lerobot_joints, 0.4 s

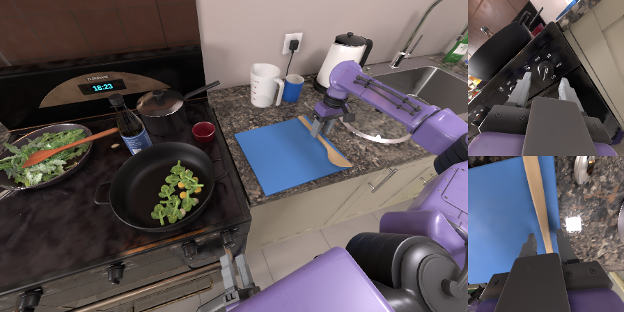R joints 114 84 65 86 -52 -109 42, 462 -549 949, 0 0 -100, -9 -100 0, 40. L joints -12 12 94 106 106 -90 64, 238 -90 848, 99 -17 0, -11 -63 -77, 56. Torso joints 733. Base. Head -26 50. Camera 119 -34 1445, 58 -28 -77, -44 -90 0
{"right_j1.pos": 114.1, "right_j2.pos": 84.0, "right_j3.pos": 65.2, "right_j4.pos": 86.5, "right_j5.pos": -52.4, "right_j6.pos": -108.5, "right_j7.pos": 42.0, "right_grip.pos": 43, "left_j1.pos": -12.0, "left_j2.pos": 12.5, "left_j3.pos": 94.2, "left_j4.pos": 105.5, "left_j5.pos": 106.2, "left_j6.pos": -90.2, "left_j7.pos": 64.4, "left_grip.pos": 60, "t1.pos": 733.1, "forward.pos": 0.0, "left.pos": 0.0, "turn_left.pos": 0.0, "pan.pos": -25.9, "tilt.pos": 50.0}

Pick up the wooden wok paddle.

{"right_j1.pos": 112.8, "right_j2.pos": 84.0, "right_j3.pos": 64.1, "right_j4.pos": 86.6, "right_j5.pos": -54.1, "right_j6.pos": -105.0, "right_j7.pos": 40.3, "right_grip.pos": 43, "left_j1.pos": -12.0, "left_j2.pos": 12.5, "left_j3.pos": 94.2, "left_j4.pos": 105.5, "left_j5.pos": 106.2, "left_j6.pos": -90.2, "left_j7.pos": 64.4, "left_grip.pos": 60, "t1.pos": 733.2, "forward.pos": 0.1, "left.pos": 0.0, "turn_left.pos": 0.0, "pan.pos": -25.8, "tilt.pos": 49.9}
